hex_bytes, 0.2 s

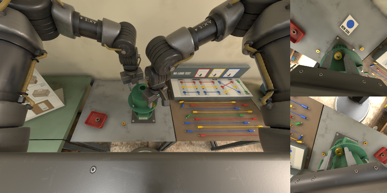R 45 446 266, 0 100 0, -80 0 -60, 36. L -68 446 378, 0 100 0, 92 0 39, 36. Base. Head 0 55. Camera 668, 0 82 57, 100 0 0

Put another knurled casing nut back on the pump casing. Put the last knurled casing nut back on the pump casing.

84E79E66A7FF801768ABE8277A4675801800772AD1800800800800800
